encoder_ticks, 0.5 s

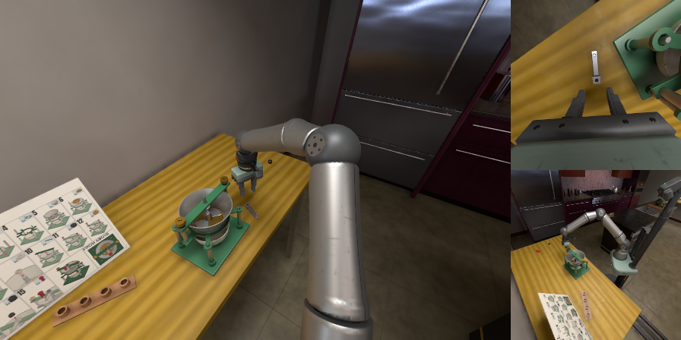R joints 26 47 39 84 -32 61 3, 632 -10 96, 0 0 -100, -30 95 0, 39. Torso joints 539. Base. Camera 16 127 703, 75 -21 -62, -26 -96 0
2342,2579,2496,3008,1684,2738,2085,39,539,0,0,2048

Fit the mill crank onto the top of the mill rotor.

2331,2611,2475,3025,1662,2690,2103,39,539,0,0,2048
